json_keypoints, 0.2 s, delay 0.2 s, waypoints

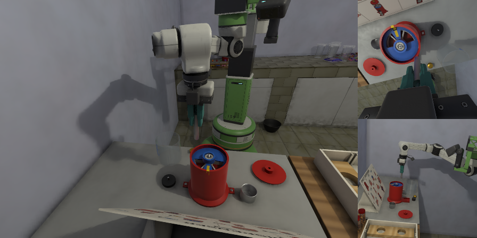R 911 49 272, 0 0 -100, 21 -98 0, 15. Base. Camera 1301 224 536, -73 -45 -51, -48 87 -7
{"arm": {"points": [911.5, 49.6, 391.8, 907.3, 66.0, 271.7, 914.5, 32.0, 271.8]}, "base": [0.0, 0.0, 0.000]}

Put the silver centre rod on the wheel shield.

{"arm": {"points": [925.9, 90.4, 382.3, 922.6, 99.4, 262.3, 928.1, 80.2, 262.4]}, "base": [0.0, 0.1, 0.000]}
